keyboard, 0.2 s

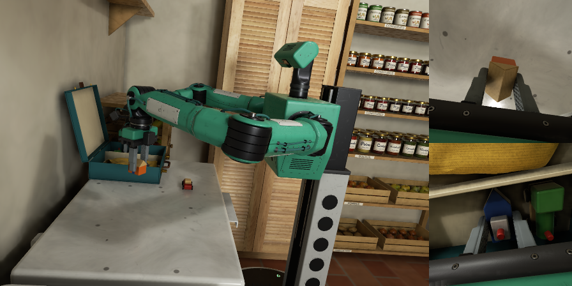R -348 450 1431, 0 100 0, -100 0 -8, 36. L -201 323 927, -1 100 0, 47 0 88, 37. Base. Camera 473, 3 24 97, 99 -11 0

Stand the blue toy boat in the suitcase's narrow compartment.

R> z14 L> x2
